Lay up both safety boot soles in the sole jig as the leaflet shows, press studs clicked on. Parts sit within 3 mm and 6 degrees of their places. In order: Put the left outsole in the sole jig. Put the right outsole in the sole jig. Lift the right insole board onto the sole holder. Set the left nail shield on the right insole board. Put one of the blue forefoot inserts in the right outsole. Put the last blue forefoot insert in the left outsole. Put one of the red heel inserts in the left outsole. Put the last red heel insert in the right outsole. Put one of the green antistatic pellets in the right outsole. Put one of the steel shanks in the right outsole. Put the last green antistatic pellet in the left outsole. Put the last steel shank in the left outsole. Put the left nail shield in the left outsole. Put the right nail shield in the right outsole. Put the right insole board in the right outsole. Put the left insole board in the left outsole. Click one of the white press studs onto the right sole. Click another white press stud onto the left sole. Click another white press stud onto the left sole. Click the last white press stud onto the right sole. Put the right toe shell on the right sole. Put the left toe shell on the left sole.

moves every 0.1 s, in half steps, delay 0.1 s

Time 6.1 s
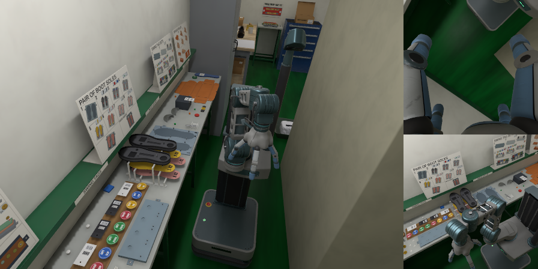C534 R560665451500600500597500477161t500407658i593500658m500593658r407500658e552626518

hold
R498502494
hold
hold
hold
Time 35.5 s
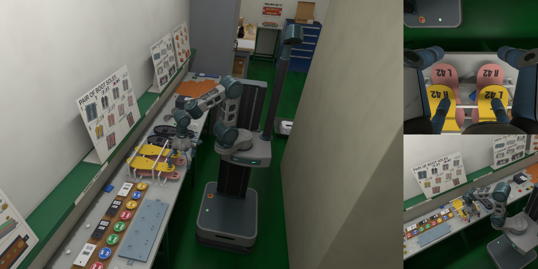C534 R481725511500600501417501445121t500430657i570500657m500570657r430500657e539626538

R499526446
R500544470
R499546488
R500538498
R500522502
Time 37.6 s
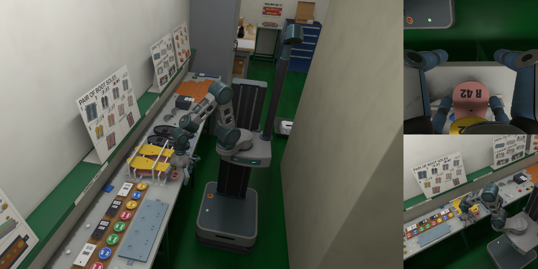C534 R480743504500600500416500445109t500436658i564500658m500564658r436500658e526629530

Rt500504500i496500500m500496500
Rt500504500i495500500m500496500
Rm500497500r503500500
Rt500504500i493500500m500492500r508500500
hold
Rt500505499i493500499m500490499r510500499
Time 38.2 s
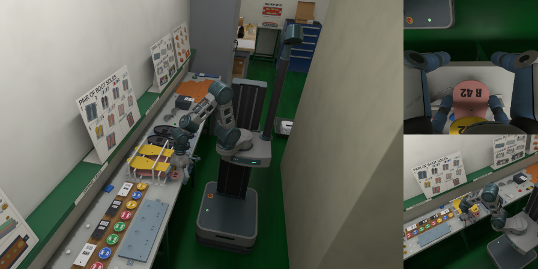C534 R480743504500600500416500445098t500443658i555500658m500560658r440500658e527629530

Rt500498500i503500500m500498500r502500500
hold
hold
Rm500497500r503500500
R506500498r504500500
R520500495m500496500
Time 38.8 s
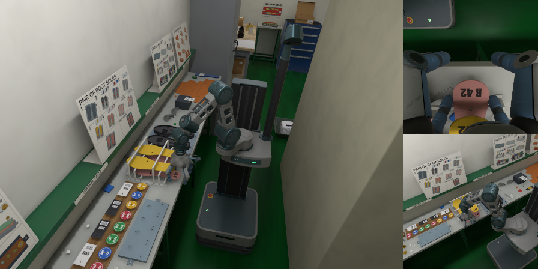C534 R480743504500600500416500445100t500441658i558500658m500561658r439500658e527629530

R534500494
R544500494m500495500r505500500
R546500492m500495499r505500499
R548500490m500494499r506500499
R544500492
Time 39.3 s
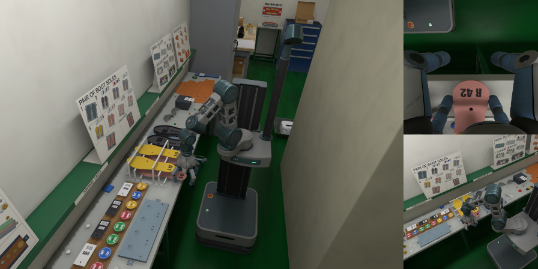C534 R491743501499600500416500445100t500441658i558500658m500560657r440500657e534627530

R534500494
R520500495m500494500r506500500
R510500497r507500500
Rm500493500
hold
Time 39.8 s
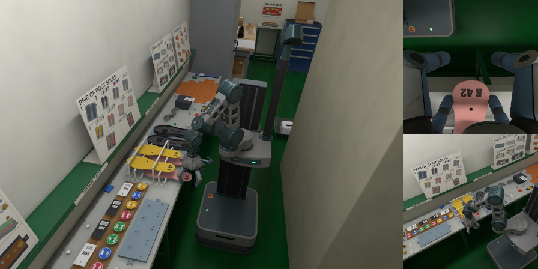C534 R496743501500600500416500445100t500441658i558500658m500560657r440500657e538627530

Rr507500500
Rt500494500i507500500m500499500r501500500
Rt500491500i509500500m500503501r497500501
Rm500504501r495500501
Rm500505500r495500500
Rm500504500r496500500
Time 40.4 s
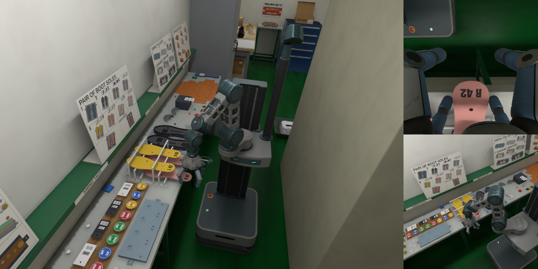C534 R496743501500600500416500445113t500433658i566500658m500565658r435500658e538627530

hold
R496500500m500502500r498500500
R482500503
R466500506
R452500510500502500500
R447500513500504500500
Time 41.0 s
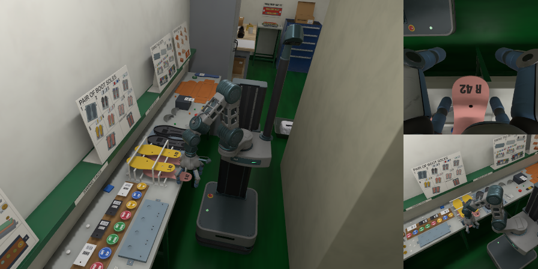C534 R491743501500600500416500445115t500433658i567500658m500567658r433500658e534627530

R453500512500504500500
R464502510500504500500
R480500505
R492500502
hold
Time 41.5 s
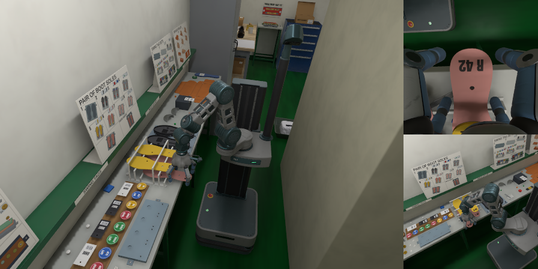C534 R482743504500600500415500448115t500433658i567500658m500567658r433500658e528628530

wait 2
Rt500511500i489500500m500489500r511500500
hold
Rt500511500i489500500m500489500r511500500
Rt500512500i489500500m500489500r511500500
Rt500501499i498500499m500498499r502500499
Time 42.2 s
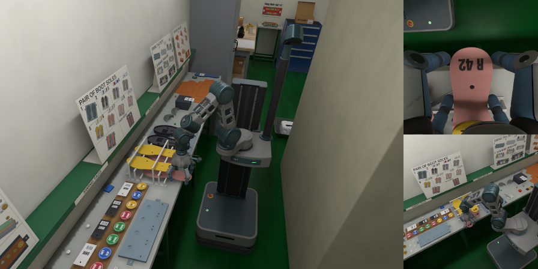C534 R482743504500600500415500448094t500444658i557500658m500557658r443500658e528628530

Rt500503499i493500499m500494499r506500499
Rt500504499i490500499m500491499r508500499
Rm500491499r508500499
Ri491500499
Ri492500499
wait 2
R508486498
R518476495
R540478492
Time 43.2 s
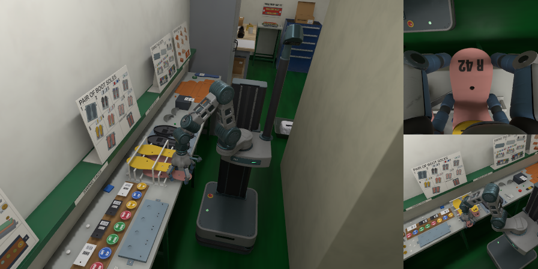C534 R483741504500600500415500448092t500445657i555500658m500555658r445500658e531628531

R558488489
R577496484
R589498479
R593498473
R592500465
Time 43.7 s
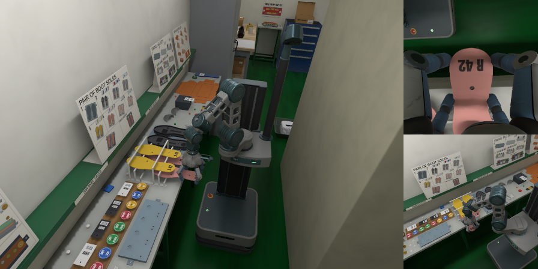C534 R500739499499600500415500448092t500445657i555500658m500555658r445500658e546626532

R588500457
R584500450
R579500448
R576496452
R560482461
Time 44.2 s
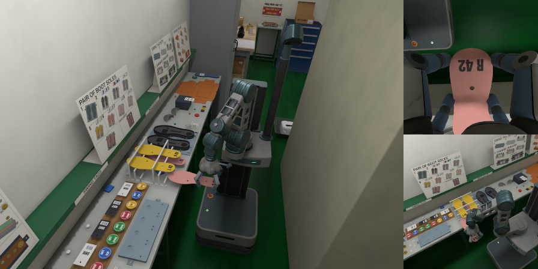C534 R522739488500600500415500448092t500445657i555500658m500555658r445500658e557626530

R541464472
R521440485
R506422496
R492418506
R481424513
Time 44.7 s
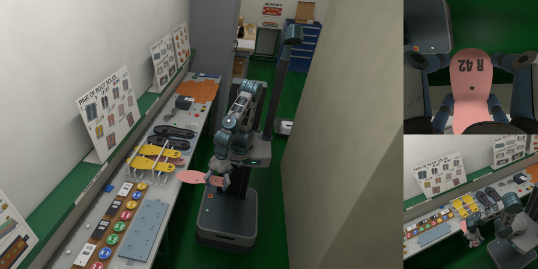C534 R530725483500600500415500448092t500445657i555500658m500555658r445500658e566627537

R459446524
R440470535
R420488546
R412496551
R411498553
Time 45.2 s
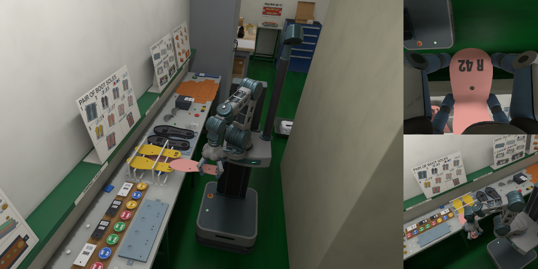C534 R516715491500600500415500448092t500445657i555500658m500555658r445500658e562627541

R411500553
R411500555
R413500553
R422500548
R434496539
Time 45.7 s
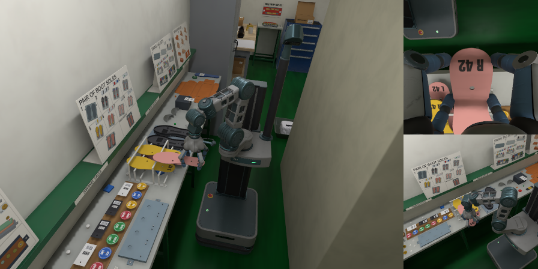C534 R493715505501600500415500448092t500445657i555500658m500555658r445500658e550626540

R455482526
R475472517
R477474521
R468484534
R449494551m501492499
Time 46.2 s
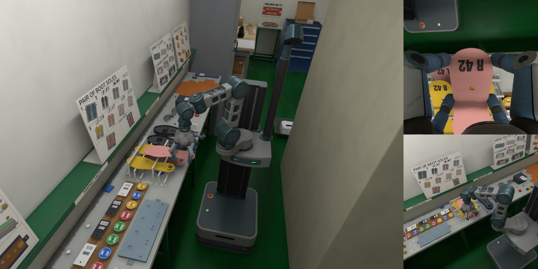C534 R483710512500600500415500448092t500445657i555500658m500555658r445500658e546626542

R435498565m501492499
R430500574m501492499
R428502576m501492499
R430508574m501492499
R432516572m501492499
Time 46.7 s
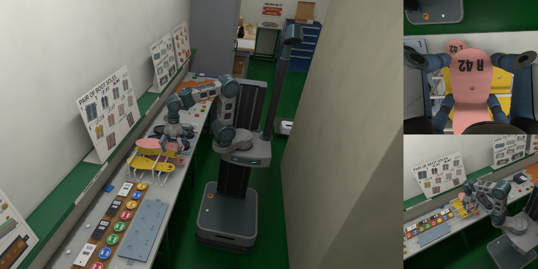C534 R466710529500600500415500448092t500445657i555500658m500555658r445500658e532626546

R437526563i492499499m501492499r507499499
R447534551i492499499m501492499r507499499
R464534532i492499499m501492499r507499499
R477528515i492499499m502492499r507499499
R488516505i492499499m502492499r507499499
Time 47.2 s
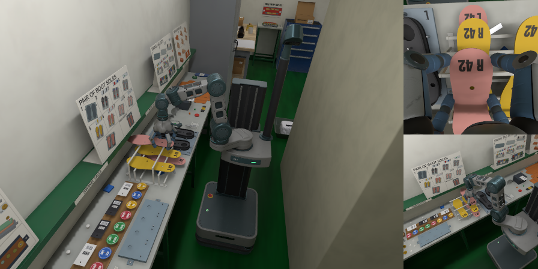C534 R453718543501600500415501448092t500445657i555500658m500555658r445500657e520628549

Ri492499499m502492499r507499499
Ri492499499m502492499r507499499
Ri492499499m502492499r507499499
Ri492499499m502493499
R500502498i492499499m502493499
